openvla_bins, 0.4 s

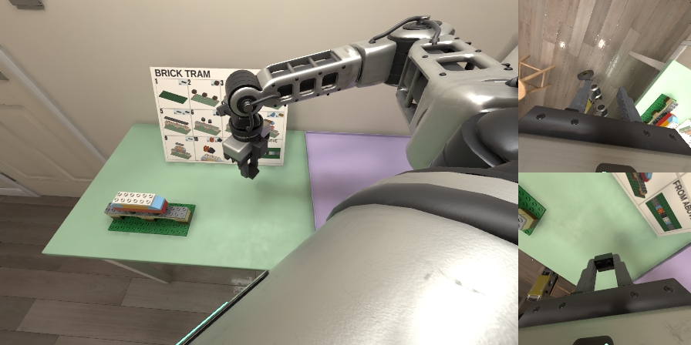R -25 -12 505, 1 60 80, 58 -65 49, 30. L -463 275 153, 0 60 80, -15 -79 60, 46. Base. Head -37 53. Camera 534, 0 -61 -80

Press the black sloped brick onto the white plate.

55 138 110 128 108 100 0 128 128 128 128 128 128 107 128 128 128 128 128
